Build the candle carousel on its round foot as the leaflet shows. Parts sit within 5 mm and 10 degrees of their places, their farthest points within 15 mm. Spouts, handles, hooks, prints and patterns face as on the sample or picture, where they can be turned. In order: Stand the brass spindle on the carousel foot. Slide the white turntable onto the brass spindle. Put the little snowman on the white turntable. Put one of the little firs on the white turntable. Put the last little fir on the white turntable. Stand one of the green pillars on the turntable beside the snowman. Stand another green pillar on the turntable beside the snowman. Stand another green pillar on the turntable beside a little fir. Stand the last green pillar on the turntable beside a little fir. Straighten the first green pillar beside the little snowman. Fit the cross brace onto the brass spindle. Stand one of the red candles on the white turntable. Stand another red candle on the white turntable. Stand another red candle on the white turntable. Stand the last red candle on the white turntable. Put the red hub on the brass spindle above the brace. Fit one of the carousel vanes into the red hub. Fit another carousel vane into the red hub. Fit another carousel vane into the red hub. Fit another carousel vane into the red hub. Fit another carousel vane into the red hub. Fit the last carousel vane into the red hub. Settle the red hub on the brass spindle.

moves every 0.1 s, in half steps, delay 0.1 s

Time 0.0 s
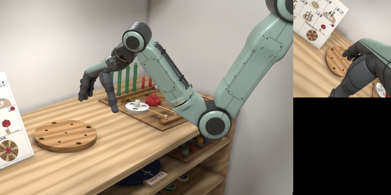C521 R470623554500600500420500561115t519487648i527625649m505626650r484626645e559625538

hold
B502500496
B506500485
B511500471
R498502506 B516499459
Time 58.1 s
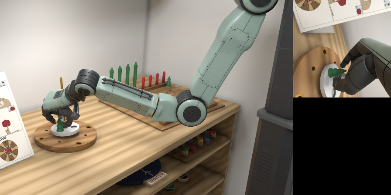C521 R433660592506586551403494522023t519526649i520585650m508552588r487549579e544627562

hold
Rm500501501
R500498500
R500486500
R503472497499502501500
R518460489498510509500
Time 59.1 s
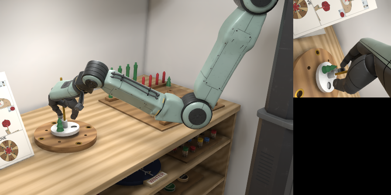C521 R444648589504589545409485538022t520528649i520585650m508553589r487548580e553630561

R598480568485536511500
R592490586486532509500
R585496597490530508500
R578498601493526507500
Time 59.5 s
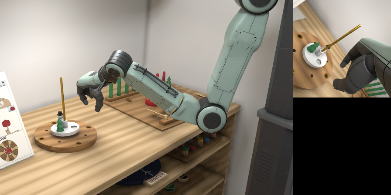C521 R465644603505594532423483562022t520528649i520585650m508553589r487548580e566633564

R571500606493524507500
R569502609493522507500
R567504610495520506500
R565504613496520507500
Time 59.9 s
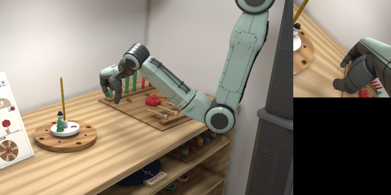C521 R481644626505597525436483575022t520528649i520585650m508553589r487548580e573634567

R563504612496520507500
R563506612497520506500
R562506613497520506500
R559506613496518507500
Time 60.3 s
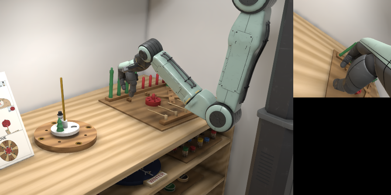C521 R494645651503598521449483584022t520528649i520585650m508553589r487548580e573634570

R558506615498518509500
R558508615499518507500
R558506615499518507500
R559508613498518509500
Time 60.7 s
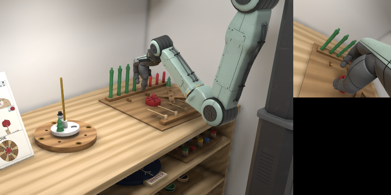C521 R507647675499599517462484591022t520528649i520585650m508553589r487548580e570632580

R558508615498520509500
R558508615500520508500
R556508616500520508500
R555510615499520510500
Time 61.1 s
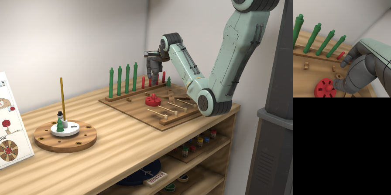C521 R519649700495599515476484596022t520528649i520585650m508553589r487548580e568628594

R556510616498520511500
R558510615499522513500
R556512614501526514500
R555514612499530516500
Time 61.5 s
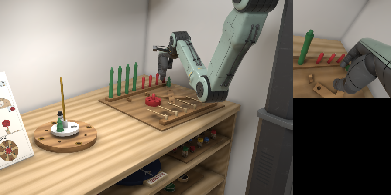C521 R531651726488598514493485599022t520528649i520585650m508553589r487548580e569621611

R552516609499532518500
R541520589501534523500
R528522561501534523500
R516522536499526518500
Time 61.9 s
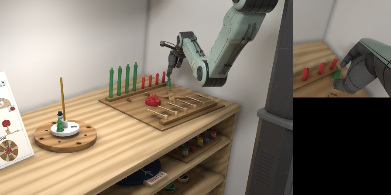C521 R541655747476596516519488597022t520528649i520585650m508553589r487548580e570613624

R505520521501514514500
R500514508500506508500
hold
hold
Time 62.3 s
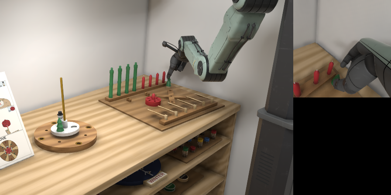C521 R542659751469593518529491595022t520528649i520585650m508553589r487548580e570611626

hold
R500510500t500502500
R501520501t500505500i500496500
R501526501
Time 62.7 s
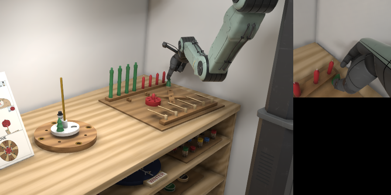C521 R542661751470594518529491595019t520530649i520584650m508553589r487548580e570611626

R501528501t500504500i500496500
R501526499t499504500i500496500
R501518499t499504500i500496500
R499510499t500504500i501496500
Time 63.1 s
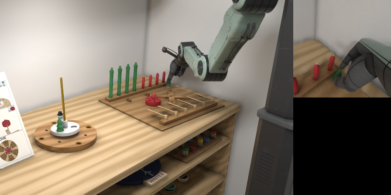C521 R542666751470594518529491595011t519535649i520579650m508553589r487548580e570611626

Rt500504500i500496500
R500500500t500504500i500496500
Rt500504500i500496500
Rt500504500i500496500
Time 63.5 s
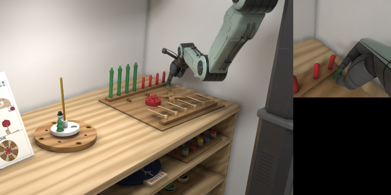C521 R542667751470593518529491595004t519540649i521574650m508553589r487548580e570611627

Rt500505500i500495500
Rt500503499i500497499
Rt501507497i501493497m500500497r500501497
R500494500t501512496i502489496m500500496r500500496
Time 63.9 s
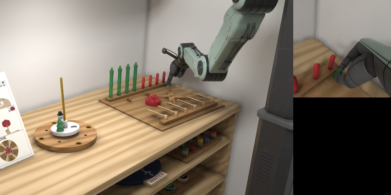C521 R542667751470593518529491595002t519541649i521572650m508553589r487548579e570611627

R500488500t501512496
R500482500i502489497m500500496r500500497
R500480500m500500496r500500497
R500486500m500500496r500500497
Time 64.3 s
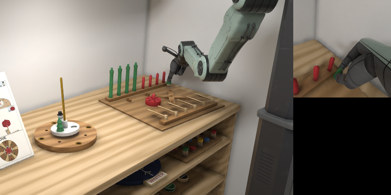C521 R542663751470593518530491595001t519542648i522572650m508553583r487549574e570611626

Rm500500496r500501497
Rm500500496r500501497
hold
R499498499m500500497r500501497
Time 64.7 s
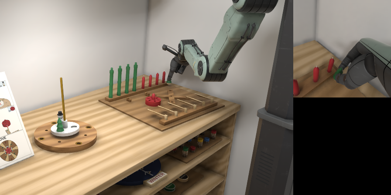C521 R542663751470594518529491595001t519542648i522572650m508553579r487549571e570611626

R492486490499498499500
R483474477499494499500
R464470451499490499500t502511497m500501499r500502499
R447472425497490497500
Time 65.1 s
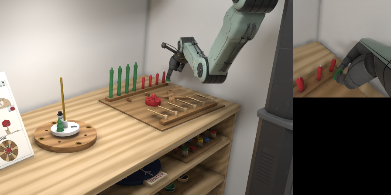C521 R538658745470594516525492596001t519542648i522572650m508553576r487551568e570615622

R436474409497490497500
R432478403497490497500
R430484398497490497500
R430488398496490499500
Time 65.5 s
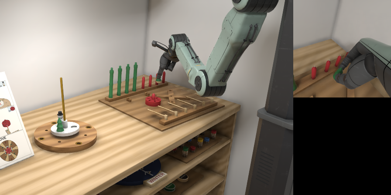C521 R524653724471595513519492598001t520542648i522572650m508554576r487552568e566623607

R432490397496490499500
R432492397496490499500
R430496396496492499500
R430498396496492499500
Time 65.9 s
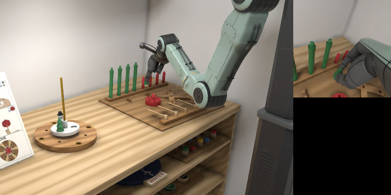C521 R508651701471595510512494599001t520542648i522572650m508554576r487552568e565628594

R430498396496492499500
R430500396497492500500
R431502394497492500500
R433502395496490499500
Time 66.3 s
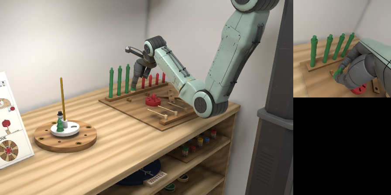C521 R493651678472596507507495600001t520542648i522572650m508554576r487552568e564631583

R432502397496490499500
R432504397497492500500
R431506394497492500500
R431506394496492499500
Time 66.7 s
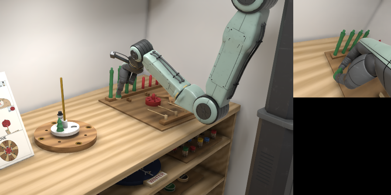C521 R478652654472596504501496600001t520542648i522572650m508554576r487552568e564632576

R433504395497492500500
R433506395497492500500
R433508395496490499500
R432506397496490499500
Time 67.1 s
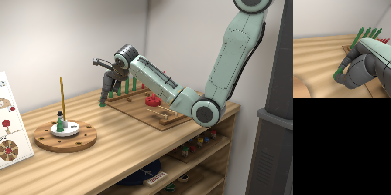C521 R464653631473596501495497600001t520542648i522572650m508554576r487552568e560631571

R432504397497490500500
R434506397497488500500
R440506405494488500500
R447504419494488500500
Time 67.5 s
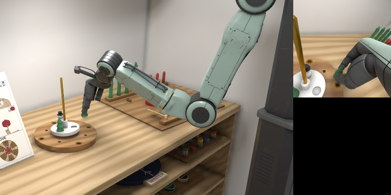C521 R449654608473596497487499599001t520542648i522572650m508554576r487552568e553630568

R463508445497488500500
R480510471500488500500
hold
hold
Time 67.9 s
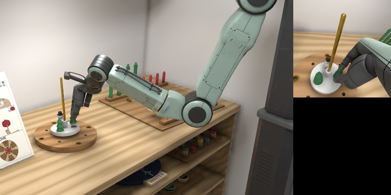C521 R444656600474596495479500598001t520542648i522572650m508554576r487552568e550629566

R500500500
hold
R500500500
hold
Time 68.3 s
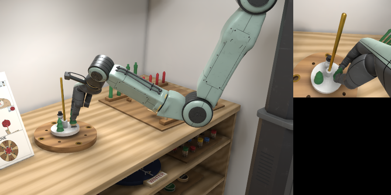C521 R444656600474596495479500598001t520542648i522572650m508554576r487552568e551629566

hold
R503502500
R503506500
R501508499
R501508499
